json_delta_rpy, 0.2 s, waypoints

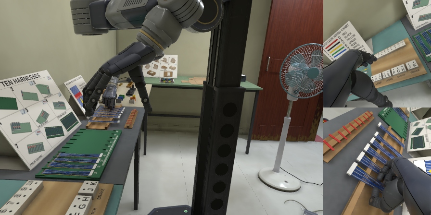R 338 -476 5, 0 0 -100, 18 98 0, 9, tips 17 30 107, 18 63 108, 6 43 74, -10 40 66, -21 39 60. L 302 380 274, 0 0 -100, -100 0 0, 96, tips 15 12 123, 21 -106 124, 4 -106 125, -13 -107 122, -28 -104 102. Base. Camera 308 833 411, -19 -94 -28, -98 19 4

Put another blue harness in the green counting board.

{"right": {"position": {"x": 0.2, "y": -0.2, "z": -0.2}, "grip": 0.08, "thumb": {"thumb_x": 0.0, "thumb_y": 0.0, "thumb_z": -2.0}, "index": {"index_x": 0.0, "index_y": -3.0, "index_z": -2.0}, "middle": {"middle_x": 0.0, "middle_y": 0.0, "middle_z": -3.0}, "ring": {"ring_x": 0.0, "ring_y": 0.0, "ring_z": -3.0}, "little": {"little_x": 0.0, "little_y": 0.0, "little_z": -2.0}}, "left": {"position": {"x": 0.0, "y": 0.1, "z": 0.0}, "rotation": {"roll": -0.1, "pitch": 0.0, "yaw": 0.0}}, "base": {"forward": -0.3, "left": -0.1, "turn_left": 0.0}}
